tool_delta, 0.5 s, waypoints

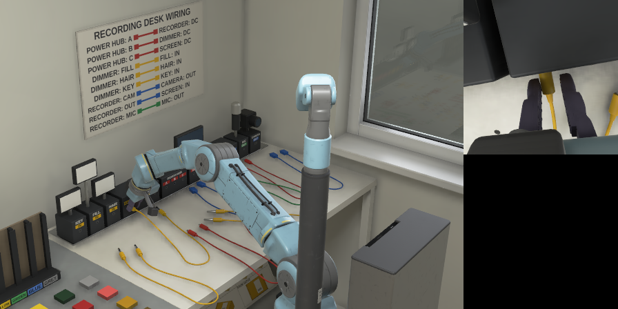R -311 1105 2029, -36 88 30, 63 0 78, 20. Base. Camera 1155, 0 41 91, 100 -1 0

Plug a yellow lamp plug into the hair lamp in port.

R482523460494499513504 B500500500
